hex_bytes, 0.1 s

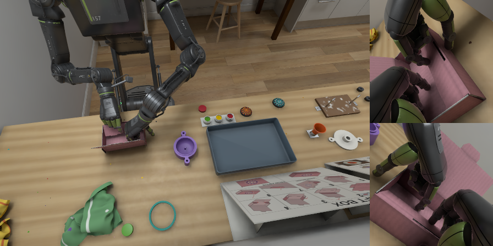R -282 717 409, 7 96 -27, 25 -28 -93, 19, tips 14 24 123, 15 71 125, 6 44 70, -10 40 62, -21 39 56. L -196 731 367, 8 99 -14, 98 -5 20, 63, tips 15 9 124, 15 -96 126, 6 -43 74, -10 -40 66, -22 -39 60. Base. Camera 749, 0 86 51, 100 0 0

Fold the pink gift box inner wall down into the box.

8077F380F84C80080CF938008008008008008008008008008008008008008008008008008008008008005B1800800800800800800800800800800800800800800800800800800
